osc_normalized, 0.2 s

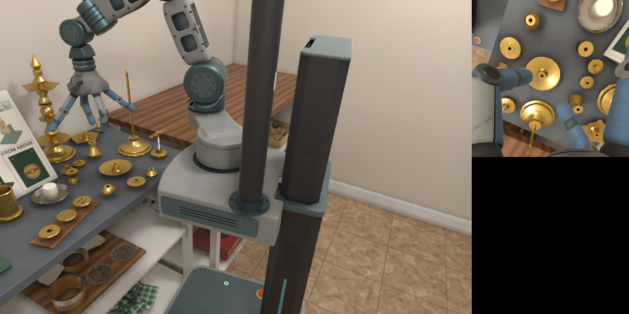R 487 -40 150, -6 2 -100, 89 -45 -6, 53, tips 0 -45 158, 124 0 138, 0 27 158, -124 0 138. Base. Camera -184 729 579, 24 -84 -49, -95 -30 6

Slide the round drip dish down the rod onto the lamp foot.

[-0.032, -0.077, -0.151, -0.009, -0.064, -0.398, 0.34, 0.000, 0.000, 0.000, 0.000, 0.000, 0.000, 0.000, 0.000, 0.000, 0.000, 0.000, 0.000, 0.000, 0.000, 0.000]
